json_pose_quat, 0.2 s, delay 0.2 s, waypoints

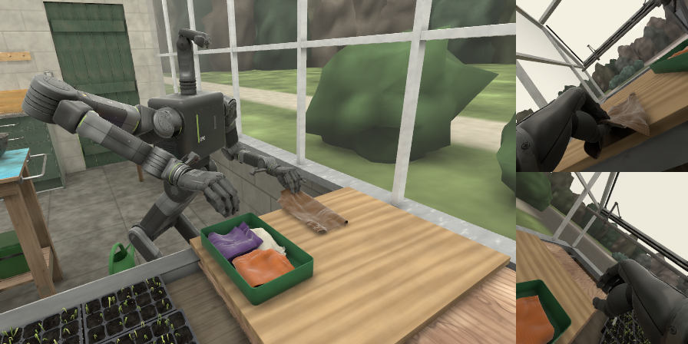R 415 -424 1022, 57 -2 -82, 82 -4 57, 19, tips 15 30 124, 21 64 126, 4 63 125, -12 64 122, -28 66 110. L 391 131 830, 63 -37 -68, -58 36 -73, 0, tips 16 -34 125, 22 -48 125, 4 -47 125, -12 -47 122, -28 -91 109. Base. Camera 779 -998 1379, -41 84 -36, 90 42 -4
{"right": {"position": [0.415, -0.424, 1.022], "rotation": [0.214, 0.692, 0.658, 0.206], "gripper": 0.019, "thumb": [0.015, 0.030, 0.124], "index": [0.021, 0.064, 0.126], "middle": [0.004, 0.063, 0.125], "ring": [-0.012, 0.064, 0.122], "little": [-0.028, 0.066, 0.110]}, "left": {"position": [0.391, 0.131, 0.830], "rotation": [0.197, -0.450, 0.800, -0.345], "gripper": 0.000, "thumb": [0.016, -0.034, 0.125], "index": [0.022, -0.048, 0.125], "middle": [0.004, -0.047, 0.125], "ring": [-0.012, -0.047, 0.122], "little": [-0.028, -0.091, 0.109]}, "base": [0.000, 0.000, 0.000]}

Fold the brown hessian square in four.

{"right": {"position": [0.416, -0.423, 1.021], "index": [0.021, 0.064, 0.125], "middle": [0.004, 0.064, 0.125], "ring": [-0.013, 0.064, 0.122]}, "left": {"position": [0.392, 0.131, 0.870], "rotation": [0.156, -0.468, 0.826, -0.274], "thumb": [0.016, -0.048, 0.121], "index": [0.021, -0.041, 0.122], "middle": [0.004, -0.043, 0.123]}}
